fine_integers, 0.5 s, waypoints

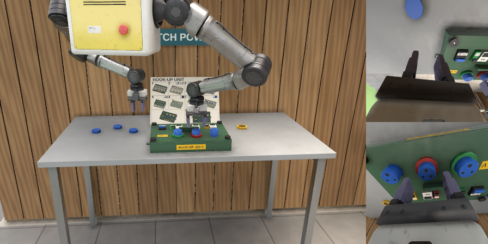R 243 -278 124, 0 0 -100, -31 95 0, 67. L 324 44 159, 0 0 -100, 10 -100 0, 38. Base. Camera -1128 -470 614, 93 17 -33, 19 -98 0
24289,-27771,12433,-4877,31033,-33,6681,32429,4441,15867,-31369,-1554,33,3754,0,0,0

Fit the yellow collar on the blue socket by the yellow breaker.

24260,-27692,13287,-4888,31051,-21,6681,31965,5785,15822,-31369,-1554,33,3754,-10,3,-3
